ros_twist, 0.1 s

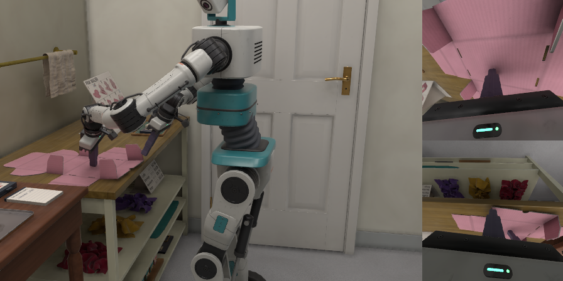R 370 9 47, 50 -2 -87, 4 100 0, 0. L 545 111 18, 28 -41 -87, 5 91 -41, 0. Base. Camera -331 1634 577, 25 -93 -26, -97 -26 1

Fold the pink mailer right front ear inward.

right_twist: {linear: {x: 0.079, y: 0.000, z: 0.082}, angular: {x: -0.04, y: 0.31, z: -0.01}}
right_gripper: {position: 0.000}
left_twist: {linear: {x: 0.000, y: 0.000, z: 0.000}, angular: {x: 0.00, y: 0.00, z: 0.00}}
left_gripper: {position: 0.000}
cmd_vel: {linear: {x: 0.000, y: 0.000}, angular: {z: 0.00}}
